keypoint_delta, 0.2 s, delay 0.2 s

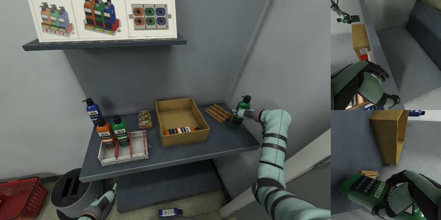R 424 489 516, 31 63 71, -92 1 39, 49, tips 11 8 105, 18 69 105, 4 71 105. L -246 623 174, -48 65 59, -76 3 -65, 45, tips 13 -10 104, 17 -68 106, 3 -68 105. Base. Head -11 38. Camera 1433, 1 67 74, 100 -1 0

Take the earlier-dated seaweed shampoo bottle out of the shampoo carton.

R501519501486499507514499495t502542486i499471492m500484497 L500500500503500503497500497t500500500i500500500m500500500 B500500500
